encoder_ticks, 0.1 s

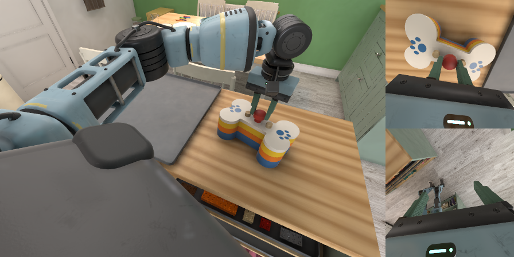R joints 16 132 13 119 129 -72 31, 384 -360 230, 1 0 -100, 0 -100 0, 110. L joints 116 33 -85 82 91 -96 -122, 575 202 125, 0 0 -100, -16 99 0, 33. Torso joints 434. Base. Head 46 46. Camera 155 57 466, 49 50 -72, 72 -70 0
2232,3552,2192,3407,3511,1224,2401,110,3363,2428,1077,2977,3081,956,658,33,434,0,0,2048,2568,2570

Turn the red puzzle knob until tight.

2241,3552,2194,3406,3515,1218,2401,110,3379,2431,1063,2981,3093,962,545,29,431,0,0,2048,2568,2570
